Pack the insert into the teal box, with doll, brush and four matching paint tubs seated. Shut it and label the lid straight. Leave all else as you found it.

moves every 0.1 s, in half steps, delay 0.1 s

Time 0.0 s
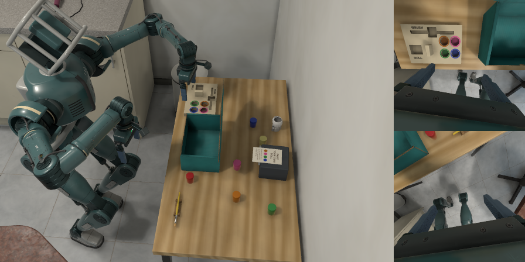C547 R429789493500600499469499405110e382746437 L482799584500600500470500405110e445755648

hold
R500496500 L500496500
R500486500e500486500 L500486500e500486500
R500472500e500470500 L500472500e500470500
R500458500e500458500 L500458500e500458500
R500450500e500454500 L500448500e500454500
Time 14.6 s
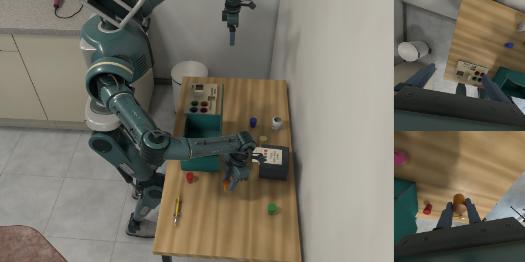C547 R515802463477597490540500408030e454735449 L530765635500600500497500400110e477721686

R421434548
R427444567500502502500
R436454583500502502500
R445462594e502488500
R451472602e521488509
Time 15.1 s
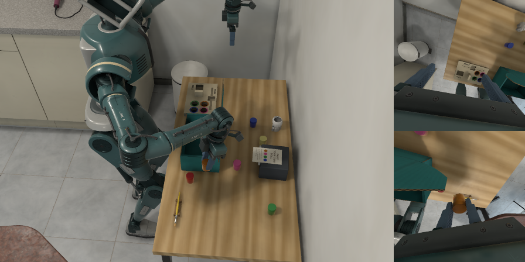C547 R496787479477597490538499408030e446731445 L530765635500600500497500400110e477721686

R458478607e537490515 Le500496500
R466486611e552496524
R472490614e567496535
R476494616e578498546
R480498618e582498554
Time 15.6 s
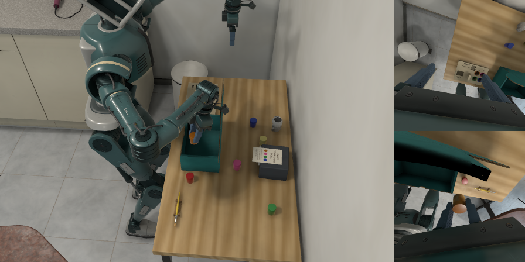C547 R487782507476597490538500408030e460729452 L530765635500600500497500400110e477721686

R484502617502498500500e585496566
R488506617
R492510617
R496514615
R500520614500498500500
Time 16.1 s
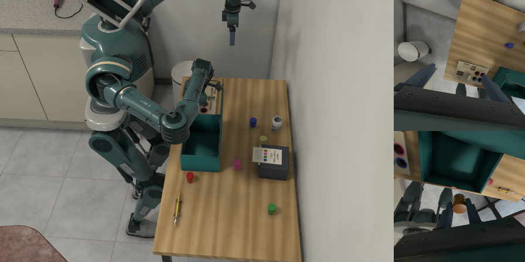C547 R484783537476597490539500408030e481730472 L530765635500600500497500400110e477721686

R504524614
R508528612502498500500e550510605
R512534609502498500500
R518540607
R522546605502498500500
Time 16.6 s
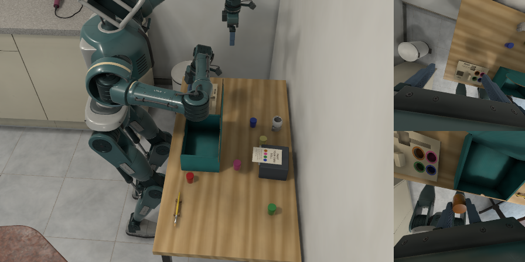C547 R486791566476596489541499409030e494734501 L530765635500600500497500400110e477721686

R527554598
R531562590502498500500
R534574582
R537582569500498498500
R534580550
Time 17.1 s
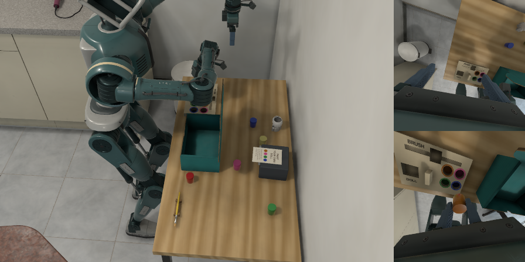C547 R493807590476596489542500409030e494745526 L530765635500600500497500400110e477721686

R528570530e487528545
R519556515
R512542505
R506528502
R504512500
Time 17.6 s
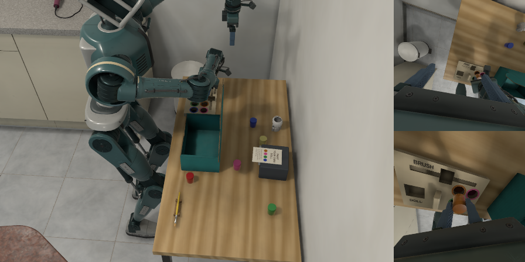C547 R498822597477597489543500409030e492751533 L530765635500600500497500400110e477721686

hold
hold
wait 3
R502502500
R502506500
R502510500
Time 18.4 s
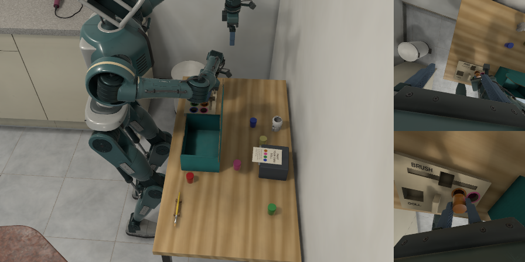C547 R499823596477597489542499409030e492751533 L530765635500600500497500400110e477721686

R504512498
R504512498
R504512500
R502512502
R500512500
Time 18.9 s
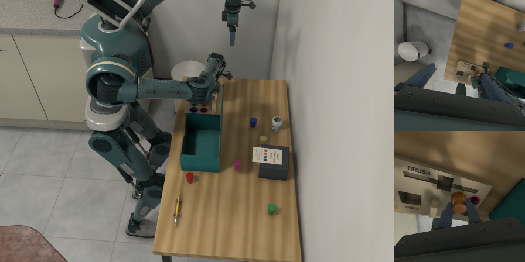C547 R500826596477597489543500410030e491753534 L530765635500600500497500400110e477721686

R500512500
R500512500
R500512500
R500512500
R500512500
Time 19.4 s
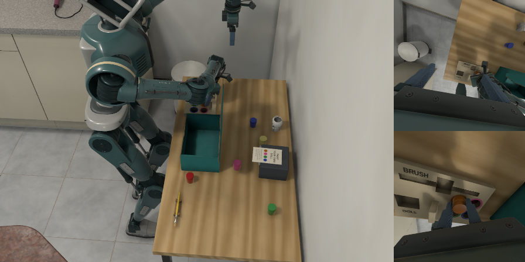C547 R500830596477597489543499409030e490755534 L530765635500600500497500400110e477721686

R500510500
R500500500
hold
hold
hold
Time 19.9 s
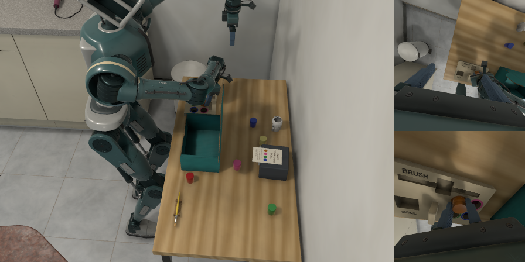C547 R500830596477597489543499409030e490755534 L530765635500600500497500400110e477721686

hold
hold
R498500500500500500510
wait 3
R500498500
R500478500
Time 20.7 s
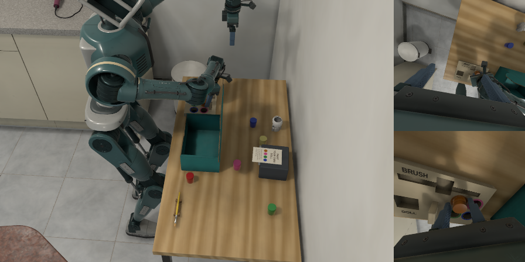C547 R499830596477597489543499410040e490755534 L530765635500600500497500400110e477721686

R500452496500498500500
R496434474495492492500
R490430447489482485500
R484438419489476481500e521438434
R481450401491472481495
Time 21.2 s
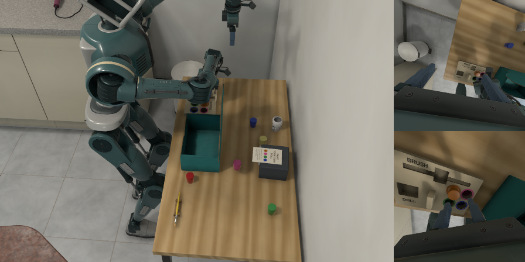C547 R498816589485597483550492414040e495744524 L530765635500600500497500400110e477721686

R482464393497472482500
R484472391501472486500
R484480391503474492500
R484484389506476496500
R484490387506476498500e463478378
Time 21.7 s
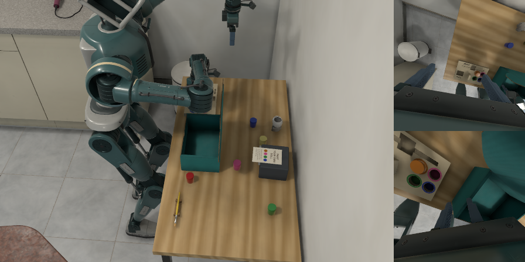C547 R493807562503598481568484428035e493735496 L530765635500600499497499400110e477721686

R482494387508476499500e449478375
R482498389508476501500e435482372
R482502391508478503500e421486381
R482504391508478503500
R482504389506478504500
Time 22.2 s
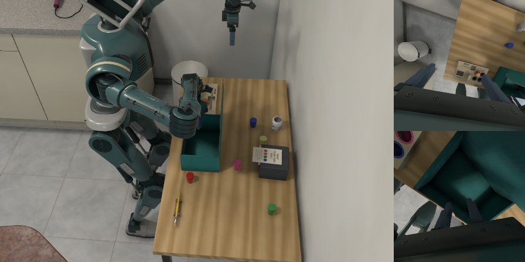C547 R488806533506599490581490443035e474731464 L530765635500600499497499400110e477721686

R480506389506478506500
R480508389506478506500
R480512389504478506500
R478514387504478506500
R478514387502478506500
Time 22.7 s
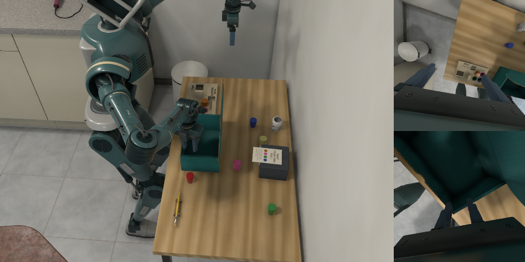C547 R483809504503600497592496460035e440732443 L530765635500600499497499400110e477721686

R476516389502478506500
R476520389502478504500
R476522389502480502500
R476524393500480502500
R477528401500480502500e434508507
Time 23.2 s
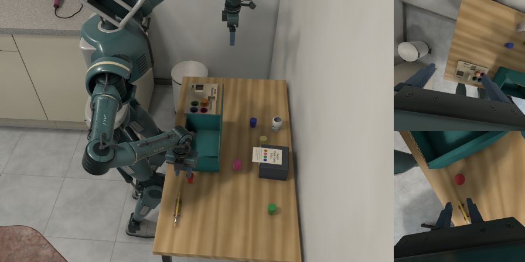C547 R476814475500600500597500477035e413734440 L530765635500600499497499400110e477721686

R480528417500482500500
R485526437500488498500
R489526457498492500500
R492526471498494500500
R497520482
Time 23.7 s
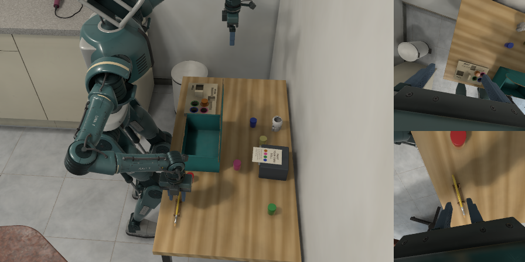C547 R472821457499600500599501489035e406734441 L530765635500600500497500400110e477721686

R499510492500498498500
R500502498
hold
hold
hold
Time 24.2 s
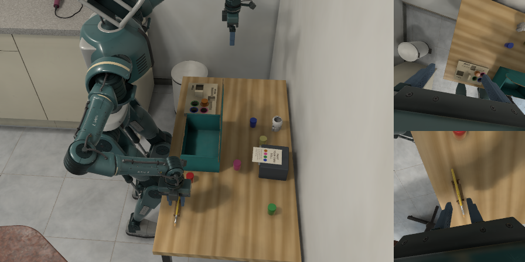C547 R471823456500600500600500491035e406734441 L530765635500600500497500400110e477721686

hold
R500516504
R500534506
R500540504
R500536502
R500532500
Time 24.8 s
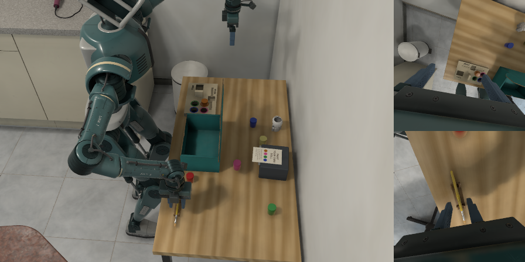C547 R471830456500600500600500491035e411734440 L530765635500600500497500400110e477721686

R498528500
R500516500
hold
R500500500
R500500500500500500493
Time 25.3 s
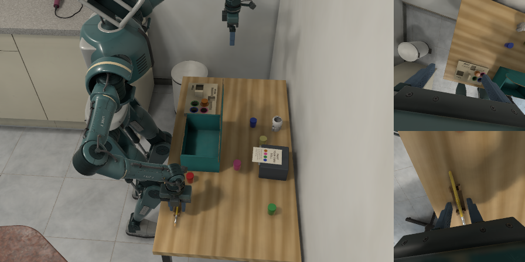C547 R471834457500600500600500491035e413734440 L530765635500600500497500400110e477721686

hold
hold
R498500500500500500493
hold
R500500500500500500493
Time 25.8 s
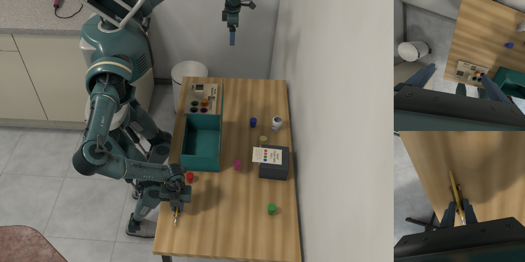C547 R471834456500600500600500491021e413734440 L530765635500600500497500400110e477721686

hold
R500500500500500500495
hold
R500500500500500500497
hold
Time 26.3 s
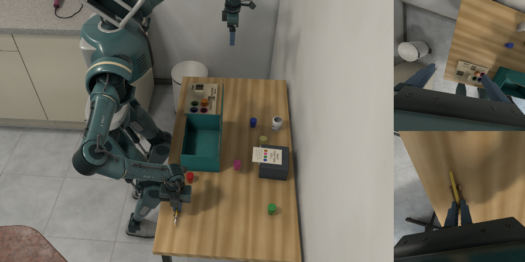C547 R471834456500600500600500491007e413734440 L530765635500600500497500400110e477721686

hold
R500496500
R500476502
R505452508
R512434529
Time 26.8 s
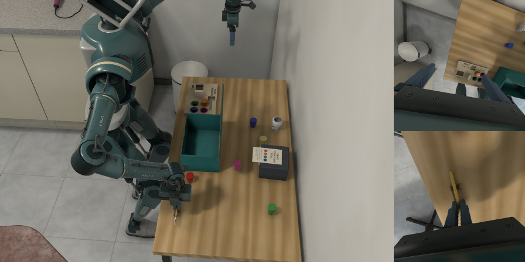C547 R472829457500600500600500491007e410734440 L530765635500600500497500400110e477721686

R520428555
R528432578
R533442592
R531454600
R532460604
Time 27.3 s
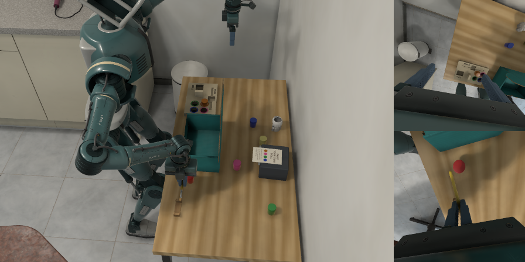C547 R479813477500600500600500490007e418733440 L530765635500600500497500400110e477721686

R530466604
R528470606
R524474609e612488524
R524476611e615482538
R522480611
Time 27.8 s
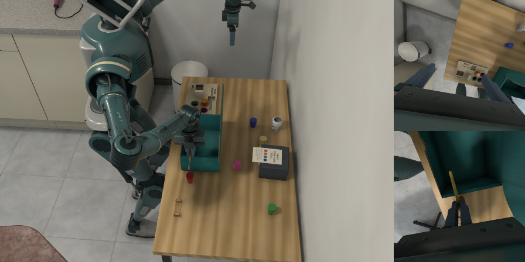C547 R486805505500600500600500491007e446731445 L530765635500600500497500400110e477721686

R520484611
R520488611
R518492613
R518498615e599500591
R516502615e589498596
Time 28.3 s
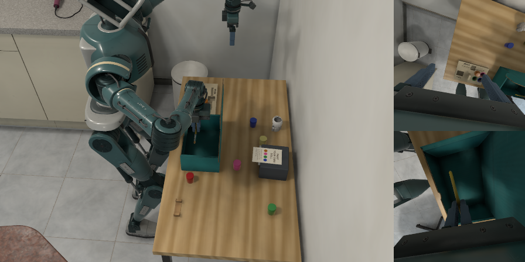C547 R491802535500600499600500490007e474730464 L530765635500600500497500400110e477721686

R514506613
R514510613
R514516613
R516520611502502500500
R518528611e536522608
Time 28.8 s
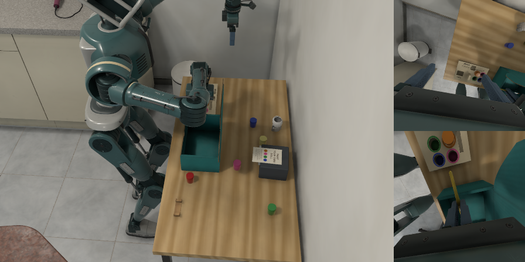C547 R495805564500600500599500490007e491734492 L530765635500600500497500400110e477721686

R520532607
R522538605
R525542602
R529550598500498500500
R533554592
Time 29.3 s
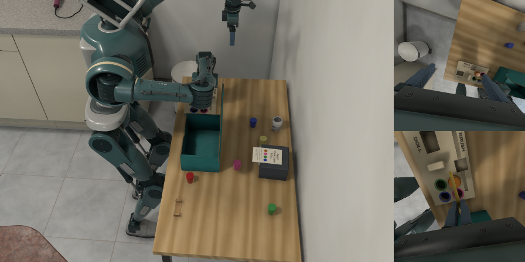C547 R501816592499600500599501490007e495742520 L530765635500600500497500400110e477721686

R531552574
R528546556e485526565
R521540537
R516534521
R509522509
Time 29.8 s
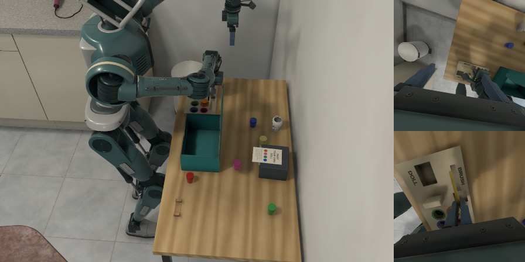C547 R507827605499600499600501490007e491750536 L530765635500600500497500400110e477721686

R504510502
hold
hold
R500500500
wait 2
R500502500
R500506502500498500500
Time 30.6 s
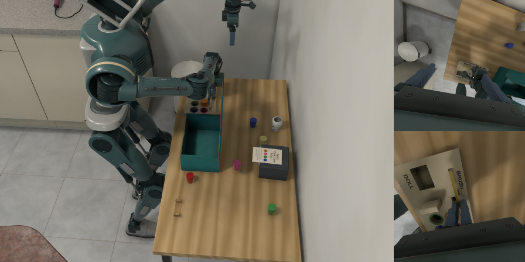C547 R508828606500600500600500490007e491751537 L530765635500600500497500400110e477721686

R500510504
R500512504
R500512502
R500512500
R500512500
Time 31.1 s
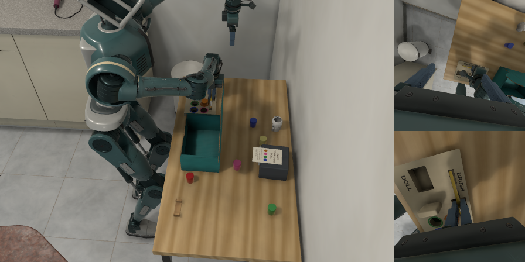C547 R508831606500600500600500491007e490752538 L530765635500600500497500400110e477721686

R502512500
R502512500
R500512500
R498510500
R500500500
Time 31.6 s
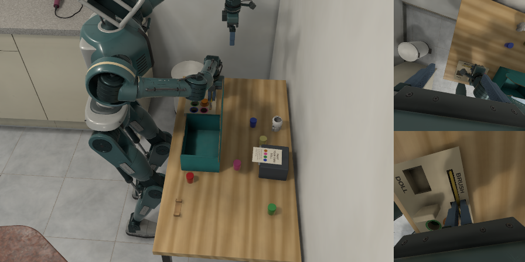C547 R508833606500600500600500491007e490754538 L530765635500600500497500400110e477721686

hold
hold
hold
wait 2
R500500500500500500505
hold
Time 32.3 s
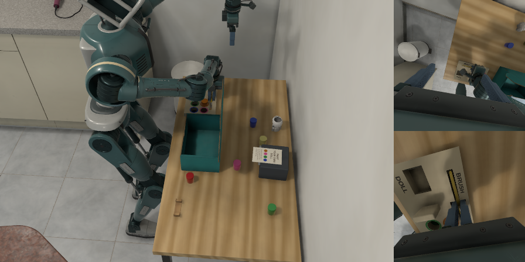C547 R508833606500600500600500491007e490754538 L530765635500600500497500400110e477721686

hold
hold
R500494500
R500482500
R500474500
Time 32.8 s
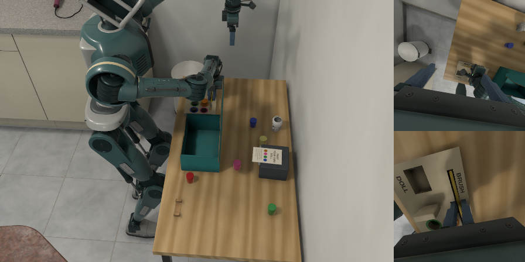C547 R508832606500600500600500491012e490753538 L530765635500600500497500400110e477721686

R500478500
R500484500
R500490500
R500494500
hold
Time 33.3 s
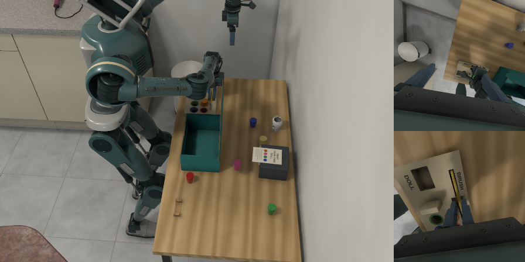C547 R508828606500600500600500491012e491751537 L530765635500600500497500400110e477721686

hold
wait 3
R506472500500498500540
R516440499500494500540
R536418493498486498540
R553412484498480498532e511446489
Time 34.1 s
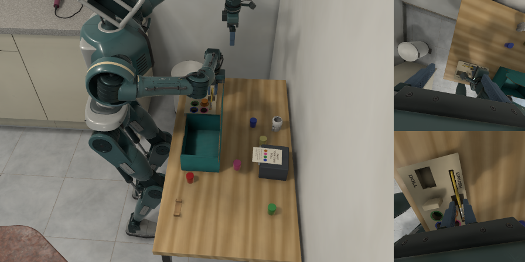C547 R510820606500600500600500494027e492746536 L530765635500600500497500400110e477721686

R566414471502476498500e515446479
R571422457504472498500
R568434441506470498500
R565442427506468498500
R558452418508468499500
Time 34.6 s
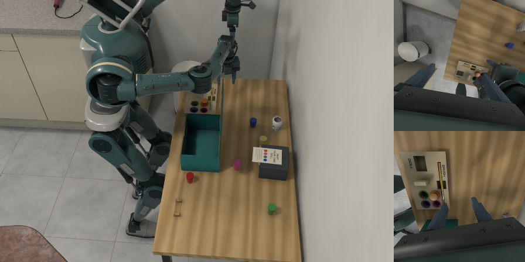C547 R527799595502600502598497518055e495735524 L530765635500600500497500400110e477721686

R554460410510470499500
R545472400510470501500e498490412
R539478397510470501500e491488410
R530484396508472503500
R524492392508474503500
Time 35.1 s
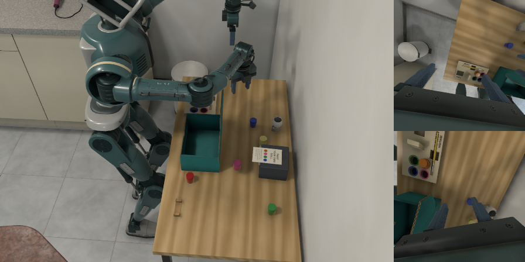C547 R539791570500599511590495544055e494732502 L530765635500600500497500400110e477721686

R518498388508474505500
R512504387508474505500
R508510391506476506500
R502518390504476506500e474510442
R498524390505476508500e474506448
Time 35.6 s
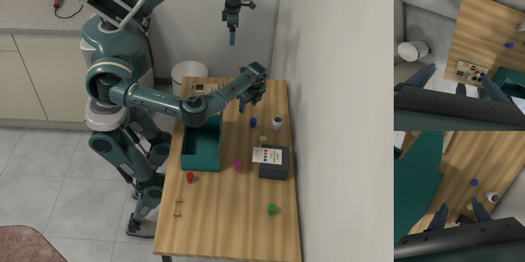C547 R543791541492598517578495563055e488736484 L530765635500600499497499400110e477721686

R494532388505476508500
R488542395503478508500
R483548401500480506500
R478564411498480506500
R477572426498482504500e480522477
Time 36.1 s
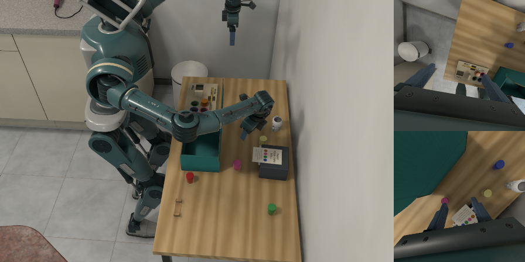C547 R539801514482597517564498577055e481741473 L530765635500600500497500400110e477722686

R478570451498488504500
R482560471500494502500
R487550487500496500500
R492538497
R494524502
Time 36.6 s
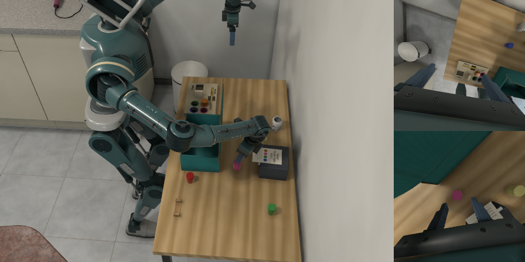C547 R535817504479597515557500582055e478747471 L530765635500600500497500400110e477721686

R496512502
hold
hold
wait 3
R492514503
R484528505
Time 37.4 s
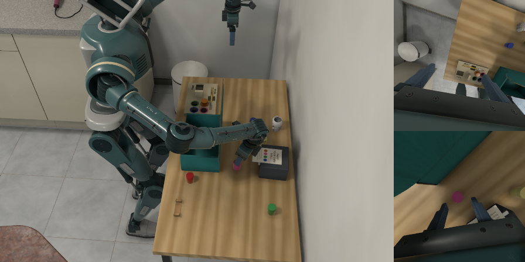C547 R534820504479597515557500582055e478748470 L530765635500600500497500400110e477721686

R482538505
R488534505
R490532507
R492526505
R496516502
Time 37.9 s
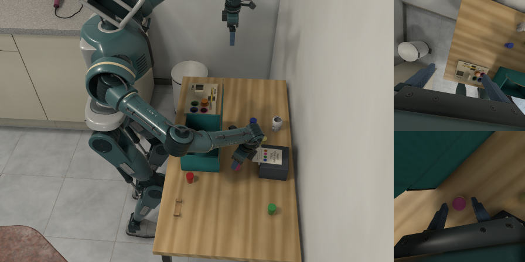C547 R530829506479597515557500582055e476752470 L530765635500600500497500400110e477721686

hold
hold
R500500500500500500460
R500500500500500500460
R500500500500500500460
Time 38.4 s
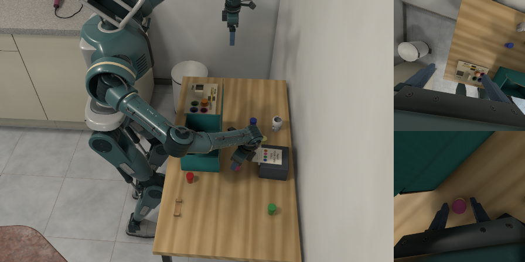C547 R530830506479597515557500582042e476752471 L530765635500600500497500400110e477721686

R500500500500500500460
R500500500500500500467
hold
R500494500
R504472500
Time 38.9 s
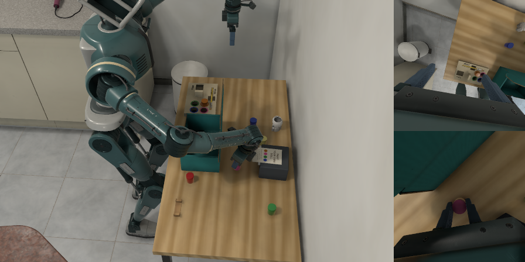C547 R530830506479597515557500582030e476752471 L530765635500600500497500400110e477721686

R508444497500502500500e505466492
R520418501500504500500e512458497
R532404506498510500500
R542404525500514502500
R543414545500518502500
